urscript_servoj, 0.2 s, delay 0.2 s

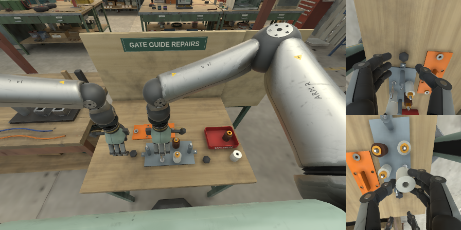R joints 106 6 -108 112 -68 11 15, 390 28 996, -5 0 -100, -100 0 5, 35, tips 0 -23 144, 23 18 144, 0 30 147, -23 18 145. L joints 111 44 -124 126 -67 1 -12, 416 217 971, -1 1 -100, 100 -1 -1, 53, tips 0 36 145, 23 -34 147, 0 -35 147, -23 -35 147. Torso joints 802. Base. Camera 133 -2 1524, 64 -4 -77, -6 -100 0
servoj([1.8426, 0.1065, -1.8876, 1.9466, -1.1939, 0.1967, 0.2600]) # right
rq_move(184) # right
set_thumb([0.000, -0.023, 0.144]) # right
set_index([0.023, 0.018, 0.144]) # right
set_middle([0.000, 0.030, 0.147]) # right
set_ring([-0.023, 0.018, 0.145]) # right
servoj([1.9340, 0.7629, -2.1574, 2.2074, -1.1630, 0.0213, -0.2100]) # left
rq_move(147) # left
set_thumb([0.000, 0.036, 0.145]) # left
set_index([0.023, -0.034, 0.147]) # left
set_middle([0.000, -0.035, 0.147]) # left
set_ring([-0.023, -0.035, 0.147]) # left
set_torso([0.802])
set_base([0.000, 0.000, 0.0000])

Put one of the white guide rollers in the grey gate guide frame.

servoj([1.8449, 0.0710, -1.8926, 1.9421, -1.1723, 0.1965, 0.2915]) # right
rq_move(213) # right
set_thumb([0.000, -0.004, 0.136]) # right
set_index([0.023, 0.012, 0.143]) # right
set_middle([0.000, 0.008, 0.141]) # right
set_ring([-0.023, 0.011, 0.142]) # right
servoj([1.9350, 0.7632, -2.1568, 2.2077, -1.1634, 0.0226, -0.2098]) # left
rq_move(145) # left
set_thumb([0.000, 0.037, 0.145]) # left
set_index([0.023, -0.035, 0.147]) # left
set_base([0.000, 0.000, 0.0003])
